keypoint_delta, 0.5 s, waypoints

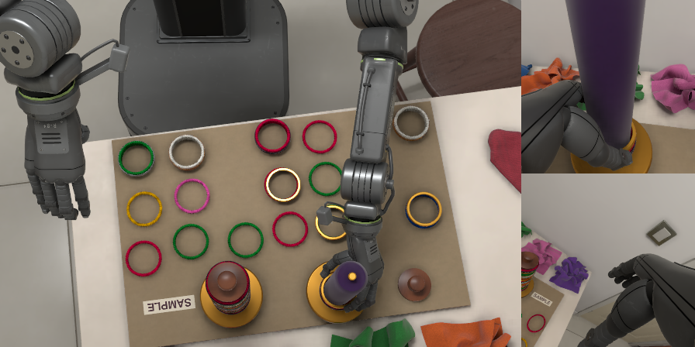R -207 901 236, 0 100 0, 2 0 -100, 81, tips 13 -10 103, 18 89 104, 3 90 105, -11 90 102, -24 88 86. L 140 1317 141, -47 77 -42, -60 7 80, 56, tips 13 -6 105, 20 -74 106, 6 -75 105, -8 -35 50, -18 -34 45. Camera 1370, 1 97 25, 100 -1 0

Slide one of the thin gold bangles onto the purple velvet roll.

R500500499 L501498500496500505503499496t500503500i500497500m500497500r500500500l500500500
